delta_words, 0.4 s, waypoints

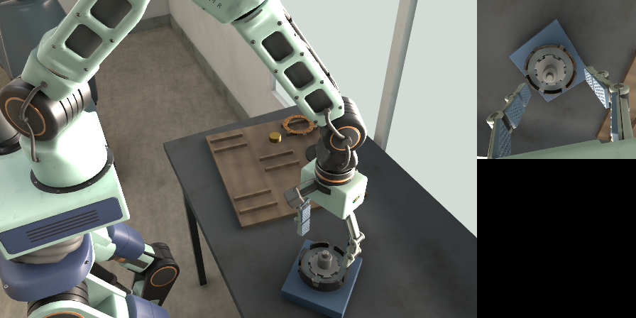R 133 688 546, 0 100 0, -69 0 72, 95. Base. Camera 800, -3 65 76, 100 5 0

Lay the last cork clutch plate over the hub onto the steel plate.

R up 7 away 92 tipaway 0 B500500500
